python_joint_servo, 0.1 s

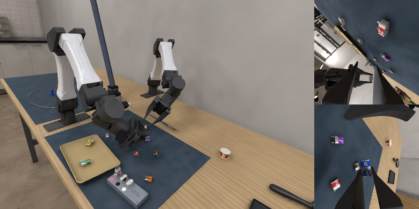R joints -5 13 123 2 49 56, 463 -193 75, 56 61 -57, 41 39 82, 21. L joints 38 32 98 0 47 7, 387 -106 61, 2 -88 -47, 79 30 -53, 36. Camera 813 -586 439, -57 71 -41, 76 65 8
right.servo_j([-0.080, 0.229, 2.155, 0.028, 0.860, 0.980])
right.gripper.move(0.021)
left.servo_j([0.660, 0.557, 1.704, 0.009, 0.816, 0.119])
left.gripper.move(0.036)

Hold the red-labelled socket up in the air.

right.servo_j([-0.100, 0.236, 2.098, 0.177, 0.934, 0.929])
right.gripper.move(0.011)
left.servo_j([0.682, 0.575, 1.636, 0.135, 0.861, -0.042])
